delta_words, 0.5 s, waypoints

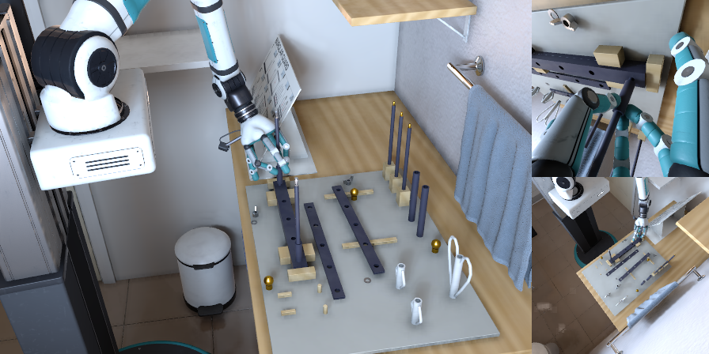R -13 808 1253, 46 82 -35, 76 -15 63, 11, tips 0 -13 146, 89 -29 145, 7 11 145, -6 13 146, -89 -29 145. Camera 1635, -3 55 83, 100 6 0

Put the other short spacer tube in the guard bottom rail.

R right 1 down 7 tipaway 0 close 11t501511494i500500500m495490494r504489494l499500500
